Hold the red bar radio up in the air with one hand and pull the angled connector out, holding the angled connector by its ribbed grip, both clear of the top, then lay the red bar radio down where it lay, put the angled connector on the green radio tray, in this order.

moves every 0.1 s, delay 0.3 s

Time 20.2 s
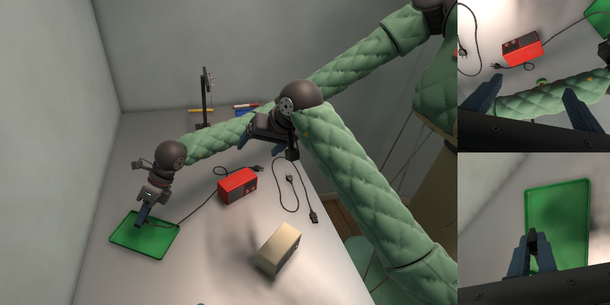C539 R436673378456580460511549586012e557637483 L518621399467587537406469490088e609629294

R501505501500500500521
hold
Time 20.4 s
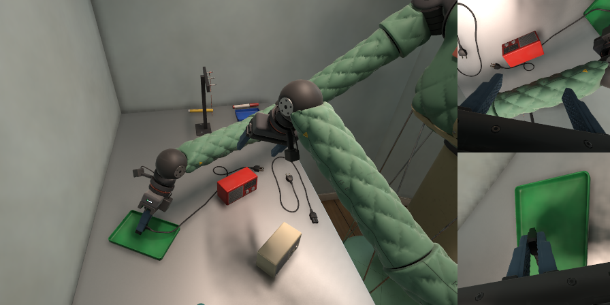C539 R436679378455580460511549586012e558638482 L518621399467587537406469490088e609629294

hold
hold
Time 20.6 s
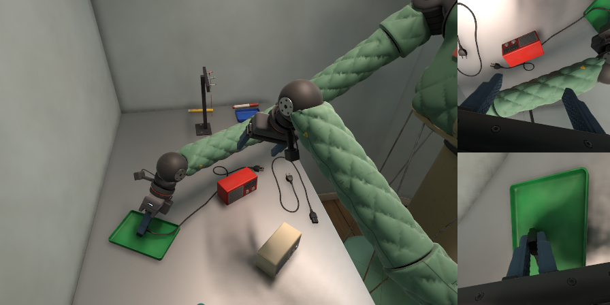C539 R436682378455580460511549586012e558639481 L518621399467587537406469490088e609629294

hold
R503495502
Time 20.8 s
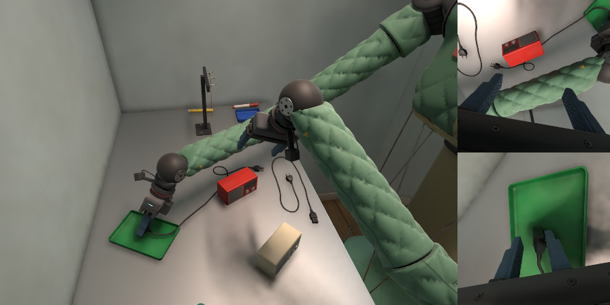C539 R436682378455580460511549586033e558639481 L518621399467587537406469490088e609629294

R505491504
R508485508
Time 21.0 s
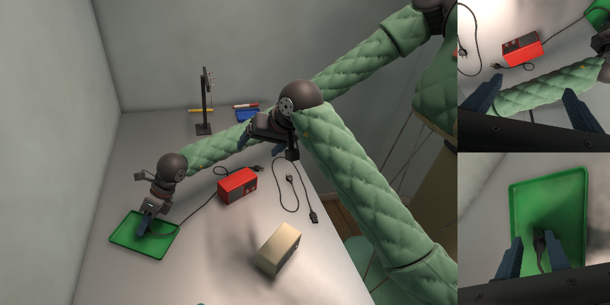C539 R436682378456580460511549586033e558639481 L518621399467587537406469490088e609629294

R512478511
R515470514e501501512
